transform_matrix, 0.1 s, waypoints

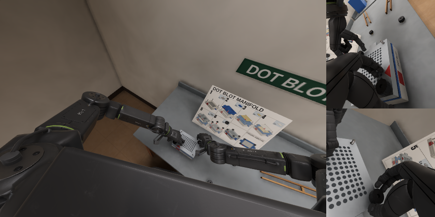R 362 -159 77, 0 0 -100, 98 21 0, 29, tips 12 19 104, 20 60 105, 5 60 105, -8 34 56, -18 33 50. L 331 -10 71, 1 -4 -100, 3 100 -4, 65, tips 13 0 105, 20 -79 106, 5 -77 105, -9 -34 56, -18 -33 50. Base. Camera 118 18 749, 54 12 -83, 22 -98 0
right matrix: -0.213 0.977 0.005 0.362 0.977 0.213 0.000 -0.159 -0.001 0.005 -1.000 0.077; gripper: 0.029; thumb: 0.012 0.019 0.104; index: 0.020 0.060 0.105; middle: 0.005 0.060 0.105; ring: -0.008 0.034 0.056; little: -0.018 0.033 0.050
left matrix: -1.000 0.028 0.012 0.331 0.027 0.999 -0.043 -0.010 -0.014 -0.042 -0.999 0.071; gripper: 0.065; thumb: 0.013 0.000 0.105; index: 0.020 -0.079 0.106; middle: 0.005 -0.077 0.105; ring: -0.009 -0.034 0.056; little: -0.018 -0.033 0.050
base: 0.000 0.000 0.000

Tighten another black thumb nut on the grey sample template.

right matrix: -0.512 0.859 -0.004 0.363 0.859 0.512 -0.003 -0.160 0.000 -0.005 -1.000 0.077; gripper: 0.027; thumb: 0.013 0.020 0.104; index: 0.020 0.058 0.105; middle: 0.005 0.058 0.105
left matrix: -0.999 0.034 -0.002 0.330 0.034 0.999 -0.001 -0.008 0.002 -0.001 -1.000 0.058; gripper: 0.071; thumb: 0.013 0.000 0.104; index: 0.020 -0.077 0.106; middle: 0.005 -0.090 0.107; ring: -0.009 -0.034 0.055
